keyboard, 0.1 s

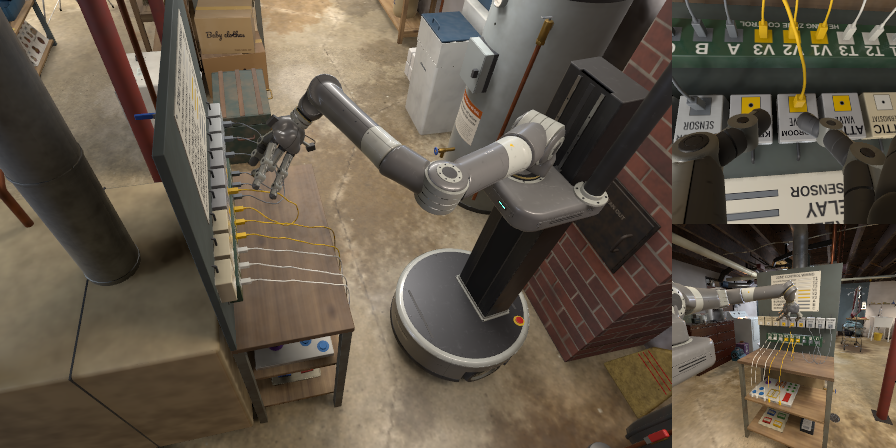R -198 820 881, -68 69 -26, 27 -9 -96, 27, tips 0 -26 176, 30 121 160, 0 24 178, -30 123 158. Base. Camera 1919, 3 77 63, 100 -3 0

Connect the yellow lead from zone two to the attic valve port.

> d16 f6 w3 k2 e2 l1
